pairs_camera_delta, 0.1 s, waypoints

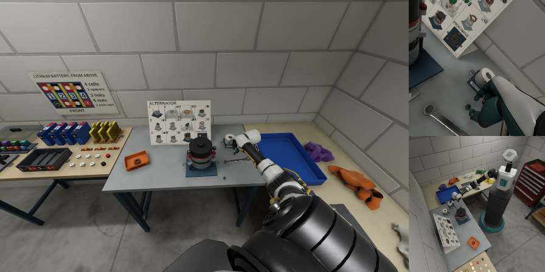R 199 89 940, 1 75 66, -26 -64 73, 10, tips 15 29 124, 15 65 126, 7 43 74, -10 40 66, -22 40 59. Base. Head -37 41. Camera 733, 0 -75 -66

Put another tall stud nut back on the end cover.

position x=-1 y=+10 z=+9 rotation rx=-0.2 ry=+0.6 rz=+0.1 grip=+1 thumb thumb_x=+0 thumb_y=+0 thumb_z=+0 index index_x=+0 index_y=+0 index_z=-1 middle middle_x=+0 middle_y=+1 middle_z=+0 ring ring_x=+0 ring_y=+0 ring_z=+0 little little_x=+0 little_y=+0 little_z=+0 | base forward=+0 left=+0 turn_left=+0.0
